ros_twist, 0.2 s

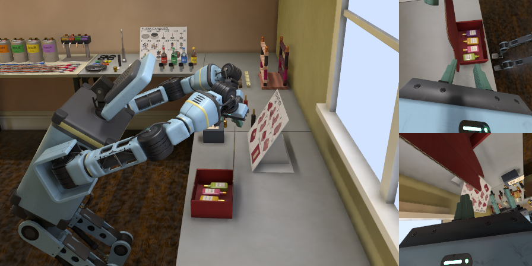R 670 37 331, 29 53 -79, -88 48 0, 0. L 621 174 294, -7 -62 -78, -95 29 -15, 40. Base. Camera 645 -1529 1010, -8 91 -42, 100 8 -2

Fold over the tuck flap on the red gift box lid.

right_twist: {linear: {x: 0.000, y: 0.000, z: 0.000}, angular: {x: 0.00, y: 0.00, z: 0.00}}
right_gripper: {position: 0.000}
left_twist: {linear: {x: 0.058, y: -0.034, z: -0.095}, angular: {x: -0.24, y: 0.38, z: 0.59}}
left_gripper: {position: 0.040}
cmd_vel: {linear: {x: 0.000, y: 0.000}, angular: {z: 0.00}}
